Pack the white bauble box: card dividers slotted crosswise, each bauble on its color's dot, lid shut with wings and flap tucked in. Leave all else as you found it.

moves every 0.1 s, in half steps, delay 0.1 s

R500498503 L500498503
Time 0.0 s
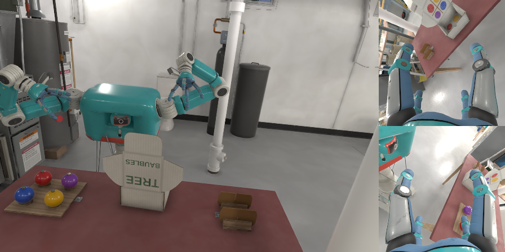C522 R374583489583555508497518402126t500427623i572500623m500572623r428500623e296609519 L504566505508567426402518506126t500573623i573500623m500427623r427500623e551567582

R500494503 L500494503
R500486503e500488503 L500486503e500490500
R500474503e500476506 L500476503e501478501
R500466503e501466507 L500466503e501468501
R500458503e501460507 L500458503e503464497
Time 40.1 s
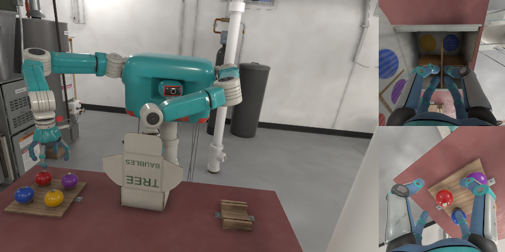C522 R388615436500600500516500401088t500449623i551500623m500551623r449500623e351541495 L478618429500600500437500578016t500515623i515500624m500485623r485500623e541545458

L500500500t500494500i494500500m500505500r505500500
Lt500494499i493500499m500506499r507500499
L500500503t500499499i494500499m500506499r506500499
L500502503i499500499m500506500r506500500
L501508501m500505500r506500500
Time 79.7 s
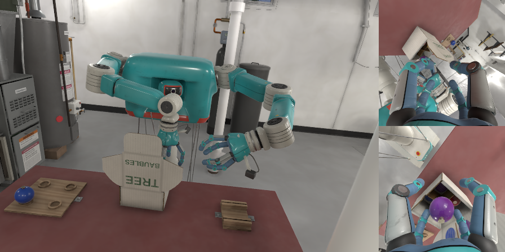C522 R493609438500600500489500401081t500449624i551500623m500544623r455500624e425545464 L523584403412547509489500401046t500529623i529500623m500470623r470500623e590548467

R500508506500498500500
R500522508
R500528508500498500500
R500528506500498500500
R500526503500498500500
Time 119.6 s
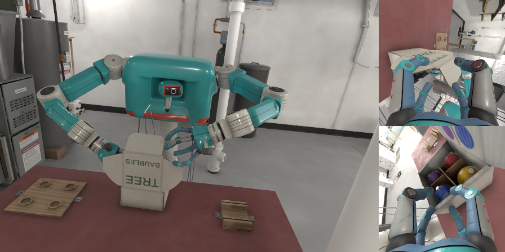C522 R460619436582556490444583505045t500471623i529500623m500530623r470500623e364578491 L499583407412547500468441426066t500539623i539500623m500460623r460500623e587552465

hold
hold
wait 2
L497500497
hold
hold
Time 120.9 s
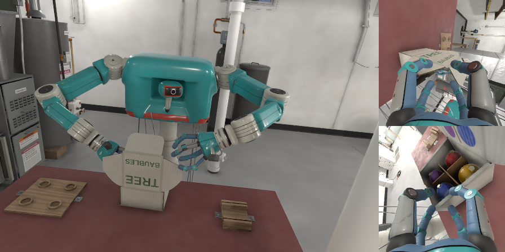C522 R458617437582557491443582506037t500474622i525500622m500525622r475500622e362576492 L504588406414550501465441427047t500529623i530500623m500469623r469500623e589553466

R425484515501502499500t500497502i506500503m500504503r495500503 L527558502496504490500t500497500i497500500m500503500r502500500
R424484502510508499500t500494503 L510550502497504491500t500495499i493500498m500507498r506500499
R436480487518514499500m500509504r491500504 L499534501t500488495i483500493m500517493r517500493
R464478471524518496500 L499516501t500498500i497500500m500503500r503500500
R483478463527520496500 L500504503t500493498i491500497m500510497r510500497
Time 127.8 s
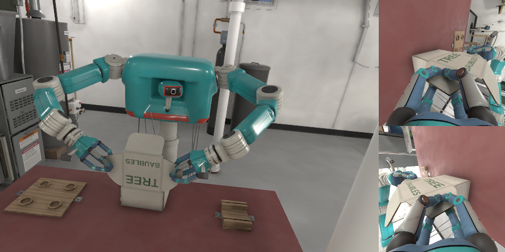C522 R449604414581557487472558576003t500493623i508500624m500509623r491500624e367565483 L500605408418558503457442431003t500509622i509500623m500493623r492500623e582550463

L504496501e485464493
Le482466493
Le482466493
Ri485499491r515499491e499504501 L503494500e479468496
Ri485499491r515499491e497494500 L504496501e477470494
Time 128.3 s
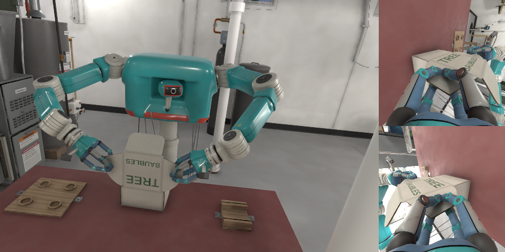C522 R449604414581557487472558576003t500493623i508500624m500509623r491500624e367565483 L500605408418558502457442431003t500509622i509500623m500493623r492500623e577539461

R496498504501506501500i485499491r515499491 L504494501501494499500e487472498
R499498507501514504500i485499491r515499491 L504498507500488497500e503476503
R500498511500520506500i485499491r515499491 L504496513500480497500e520476509
R500498514500528506500i485499491r515498491 L504496516501472496500
R500498517501534507500i485498491r515498491 L500496517500466494500
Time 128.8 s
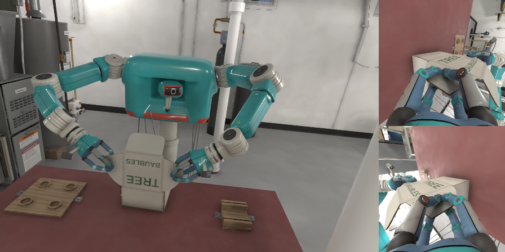C522 R450604414579559480477557579002t500493623i508500624m500508623r491500624e365562484 L500605409419559496462443427002t500509622i509500623m500493623r492500623e576532461

R500498517504536507500i485498491r515498491 L500498520500464494500
R501498516504536507500i485498491r515498491 L500498520501466493500
R501498516503532506500i485498491r515498492 L497498517503470494500
R501500516503530506500i485498491m500490494r515498492e501468496 L496496516503470494500
R505500517506532506500i485498491r515498492e500504500 L494498517503468494500
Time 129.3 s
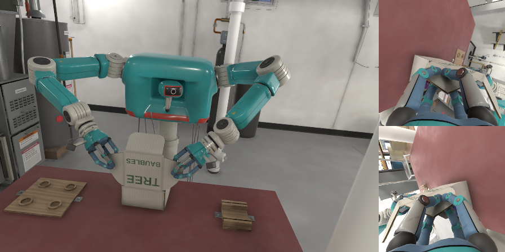C522 R451604418566563459499555583002t500493623i508500624m500508622r491500624e362546484 L499605412427563473482445418002t500509622i510500623m500493623r492500623e581525464

R508498517506536506500i485498490r515498491 L493496518501466493500i487501492m500512493
R510498513506538506500i485498490r515498491 L490496515503464494500
R511500511506538506500i485498491r515498492 L489498517504464496500
R513500510506538506500i485498491r515498492 L487498515503464494500
R515500510504538504500i484498491r515498492 L483496514503464494500
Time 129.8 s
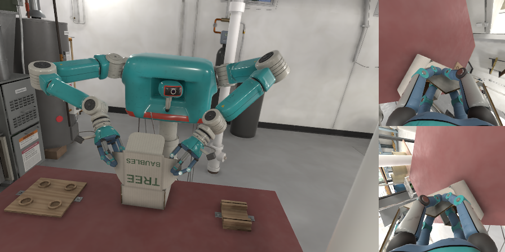C522 R453604421548568444523552582002t500493623i508500624m500508622r491500623e364552483 L498605415442568454507448415002t500509622i510500623m500493623r492500623e579521465

R515500510504538504500i484498491r515498492 L481496513504464496500
R518500510504536504500i484498491r515498492e543516472 L481498513504464496500
R521500507504536501500i484498490r515498492e547512471 L480498511503464497500
R521500504504538501500i484498490r515498492 L476496510501466499500
R521500504503538503500i484498490r515498492 L474496508503466500500
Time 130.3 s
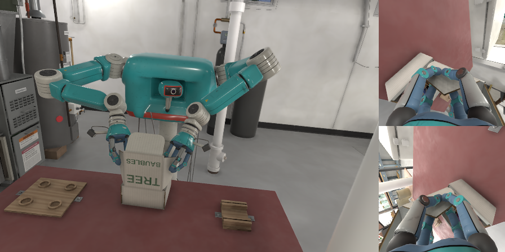C522 R456603423525571434549550572002t500493623i508500624m500508622r491500623e373558477 L495605418464572440534451420002t500509622i510500623m500493623r492500623e569519462

R523500503501536501500i484498490r514497492 L474496505501466501500i488501492r512501493
R521500502503534500500i484498490r514497492 L476496504500468500500
R520500500503530500500i485497491m500490495r514497493 L476496504500470500500
R517500500501524501500i485497491r514497493 L479496504500478500500i489501493r511501493
R513500502501516501500i485497491r514497493 L483496503500486500500
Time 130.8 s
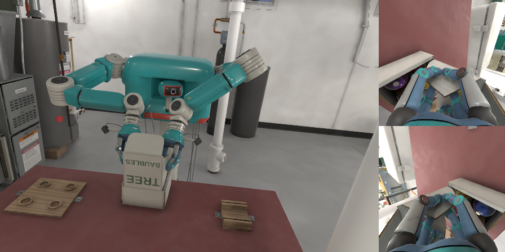C522 R461603423502573431570548553002t500493623i508500623m500508622r492500623e387562471 L491605419485573433558451434003t500509622i509500622m500493623r493500623e556521460

R508500500i485497490r514497492 L489498503501494501500i489501494r511501494
Ri485497490r514497492
R499500501500492500500i485497490r513497492 L496498501500510500500
R494500503500482500500i485497491r513497492 L503498500500520500500
R489500503500472500500i485497491r513497492 L508498500500530500500e544502502
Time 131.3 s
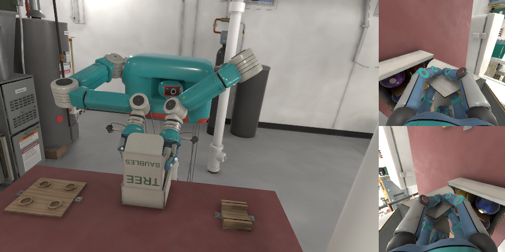C522 R461603423498573431572549549002t500493623i508500623m500508623r492500623e390563470 L490605420489573433561451437003t500509622i509500622m500493623r493500623e554521460

R484500501500464500500i485497491r513497492e446484519 L511500500500536500500i489501494m500513492r511501494
R483500500499460499500i485497491r513497493e439480523 L513498499500540503500i489501494r511501494e559506506
R480502500499460499500i485497491r513497493 L514498497500542503500i489501494r511501494
R480502497499460499500i485497491r513497493 L517500495499542501500i489501494r511501494
R480500494499460499500i485497491r514497493e447494532 L517498492497540500500i489501494r511501494
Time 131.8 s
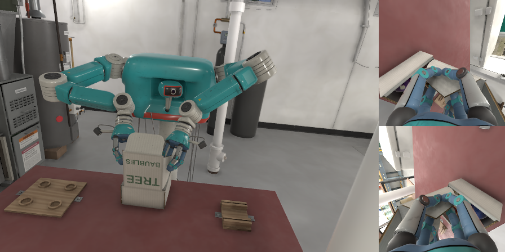C522 R458603423519571433554550568002t500493623i508500623m500508623r492500623e376559475 L494605419467572439539451422003t500509622i509500622m500493623r493500623e568522461

R482500493497462497500i485497491r514497493 L514498489497538503500t500495498i493501496m500509495r507501496
R483500491497464497500i485497491r514497493 L513498490497534503500i493501496r507501496
R486500494499472499500i485497491r514497492 L513500493497526503500i493501496r508501496
R490500496499482499500i485497491r514497492 L509498494499518501500i493501496r508501496
R494500497499492499500i485497491r514497492 L504498499500510500500t500495497i492501496r508501496
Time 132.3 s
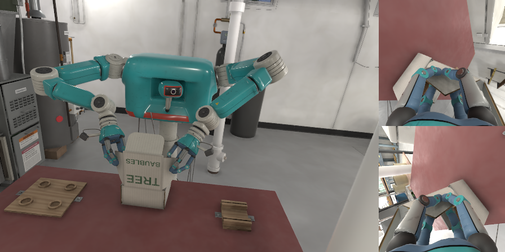C522 R454604422542569441529551581002t500493623i508500623m500508623r491500624e365556482 L497605416447569451513449415003t500509622i509500622m500493623r492500623e578522464

Ri485497491m500491495r514497492 Li492501496r508501496
Ri485497491r514497492 Li492501496r508502496
Ri485497491r514497492 Li492501496r508502496
Ri485497491r514497492 Li492502495r509502495
Ri485497491r514497492 L500498500i491502495m499510494r509502495
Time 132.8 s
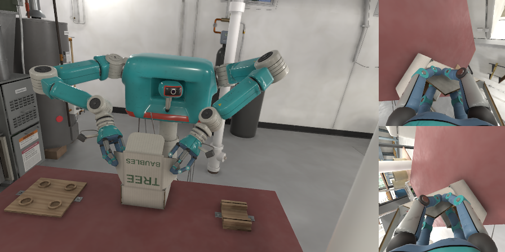C522 R453604421545568442526552582002t500493623i508500623m500508622r491500624e364555483 L497605416445569453509449415003t500509622i509500622m500493623r492500623e578521464

Rt500505498i492498496m500495498r508498497 Lt500497499i496501498m500505498r505501498
Rt500499500i499500500m500499500r501500500 Lt500500501i500500501m500500501r500500501
Rt500499500i501500500m500502500r498500500 Lt500502500i502500500m500498500r498500500
Rt500497499i503500499m500503499r497500499 Lt500503499i503500499m500497499r497500499
Rt500497499i503500499m500504499r496500499 Lt500504499i504500499m500496499r496500499
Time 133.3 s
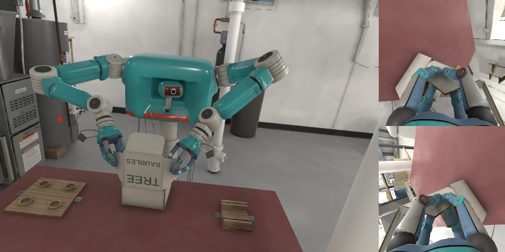C522 R453603421545568442526552581005t500491624i509500624m500509623r490500624e364555483 L498605416445569453509449415005t500510623i511500623m500491624r491500624e578521464

Rt500492499i508500499m500509500r492500499 Lt500508500i508500500m500490500r490500500
Rt500485500i518500499m500516501r483500499 Lt500516501i517500501m500482500r482500500
Rt500478500i523500499m500523501r477500499 Lt500523501i523500501m500476500r477500500
Rt500477500i524500500m500523501r477500500 Lt500520500i521500500m500477500r478500500
Ri516500500m500516500r485500500 Lt500513500i514500500
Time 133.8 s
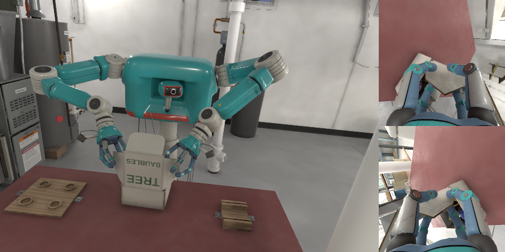C522 R453604421545568442527551582034t500476623i524500623m500524623r475500623e364555483 L497605416445569453509449415038t500527623i526500623m500476623r475500623e578521464

Rt500492500i508500501 Lm500492500
hold
hold
hold
R499496507 L503496506
R496494516500498500500 L508496514
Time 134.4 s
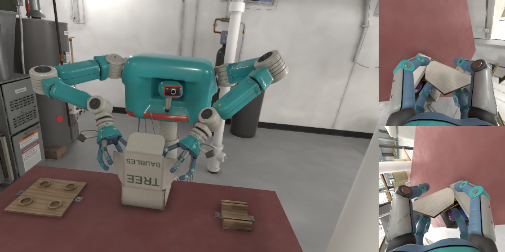C522 R453604421545568442527551582066t500460623i539500623m500540623r461500623e364555483 L497605416445569453509449415065t500540623i539500623m500461623r461500623e578521464

R494494520 L513494519499498501500
R493494521 L511494520
R487492524 L515492521
R478488532e476484521 L522490526
R473488535497496503500 L531490529499502499500
